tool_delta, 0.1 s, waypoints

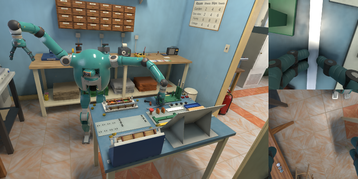R -818 398 1155, 0 100 0, 99 0 17, 126, tips 0 -75 146, 12 74 147, -12 74 147. L 322 789 1275, 1 100 0, 49 -1 -87, 12, tips 0 14 144, 12 -15 146, -12 -15 146. Base. Camera 805, 4 45 89, 100 -9 0

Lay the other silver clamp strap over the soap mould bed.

R500500499500500500500 L497501444499499500489t500473485i500522490m500522490 B500500500
